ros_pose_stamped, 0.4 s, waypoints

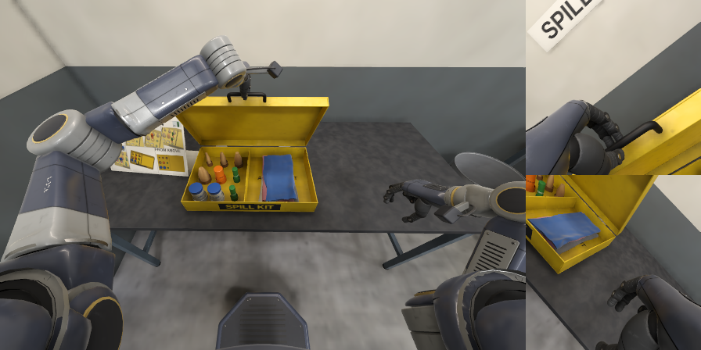R 363 -395 242, 0 0 -100, 97 25 0, 50, tips 15 15 124, 24 79 126, 7 80 125, -10 41 66, -21 39 59. L 675 57 432, 39 -1 -92, -92 1 -39, 7, tips 15 -38 124, 23 -60 125, 6 -60 125, -10 -43 56, -22 -42 51. Base. Head 0 50. Camera 111 -2 699, 64 0 -77, 0 -100 0
right_pose: {position: {x: 0.3635, y: -0.3953, z: 0.2422}, orientation: {x: -0.612, y: -0.791, z: 0.000, w: 0.000}}
right_gripper: {position: 0.0497}
right_thumb: {thumb_x: 0.0147, thumb_y: 0.0147, thumb_z: 0.1242}
right_index: {index_x: 0.0236, index_y: 0.0793, index_z: 0.1256}
right_middle: {middle_x: 0.0068, middle_y: 0.0796, middle_z: 0.1255}
right_ring: {ring_x: -0.0099, ring_y: 0.0406, ring_z: 0.0658}
right_little: {little_x: -0.0211, little_y: 0.0395, little_z: 0.0595}
left_pose: {position: {x: 0.6753, y: 0.0566, z: 0.4320}, orientation: {x: -0.689, y: 0.696, z: -0.143, w: 0.141}}
left_gripper: {position: 0.0066}
left_thumb: {thumb_x: 0.0149, thumb_y: -0.0384, thumb_z: 0.1241}
left_index: {index_x: 0.0234, index_y: -0.0599, index_z: 0.1249}
left_middle: {middle_x: 0.0057, middle_y: -0.0601, middle_z: 0.1250}
left_ring: {ring_x: -0.0099, ring_y: -0.0428, ring_z: 0.0560}
left_little: {little_x: -0.0218, little_y: -0.0418, little_z: 0.0511}
base: {forward: 0.0000, left: 0.0000, turn_left: 0.000}
head: {pan: 0.001, tilt: 0.872}

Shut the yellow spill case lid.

right_pose: {position: {x: 0.3629, y: -0.3952, z: 0.2419}, orientation: {x: -0.612, y: -0.791, z: 0.001, w: -0.001}}
right_gripper: {position: 0.0498}
right_thumb: {thumb_x: 0.0147, thumb_y: 0.0145, thumb_z: 0.1242}
right_middle: {middle_x: 0.0068, middle_y: 0.0797, middle_z: 0.1254}
right_ring: {ring_x: -0.0099, ring_y: 0.0406, ring_z: 0.0659}
right_little: {little_x: -0.0217, little_y: 0.0395, little_z: 0.0596}
left_pose: {position: {x: 0.6387, y: 0.0574, z: 0.4144}, orientation: {x: -0.689, y: 0.698, z: -0.140, w: 0.137}}
left_gripper: {position: 0.0000}
left_thumb: {thumb_x: 0.0154, thumb_y: -0.0601, thumb_z: 0.1145}
left_index: {index_x: 0.0221, index_y: -0.0516, index_z: 0.1221}
left_middle: {middle_x: 0.0056, middle_y: -0.0524, middle_z: 0.1217}
left_ring: {ring_x: -0.0100, ring_y: -0.0430, ring_z: 0.0558}
left_little: {little_x: -0.0213, little_y: -0.0415, little_z: 0.0511}
base: {forward: -0.0001, left: 0.0000, turn_left: 0.000}
